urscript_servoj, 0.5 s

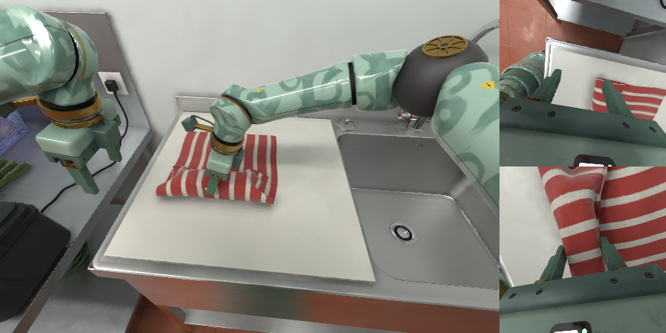R joints 106 14 -114 85 -92 60 -24, 518 8 60, 8 29 -95, 96 -28 -1, 56. L joints 100 39 -82 107 139 -136 11, 468 199 182, 6 17 -98, 96 -28 1, 70. Torso joints 338. Base. Head -10 46. Camera 146 -14 480, 69 -13 -72, -18 -98 0
servoj([1.8418, 0.2460, -1.9934, 1.4870, -1.6121, 1.0525, -0.4213]) # right
rq_move(125) # right
servoj([1.7447, 0.6836, -1.4291, 1.8603, 2.4280, -2.3702, 0.1894]) # left
rq_move(93) # left
set_torso([0.338])
set_base([0.000, 0.000, 0.0000])
set_head([-0.1815, 0.7994])

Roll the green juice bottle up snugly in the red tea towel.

servoj([1.7294, 0.2046, -1.8909, 1.1871, -1.3072, 1.3847, -0.8366]) # right
rq_move(136) # right
servoj([1.7451, 0.6840, -1.4292, 1.8615, 2.4282, -2.3700, 0.1902]) # left
set_base([0.000, 0.000, -0.0002])
set_head([-0.1788, 0.7994])
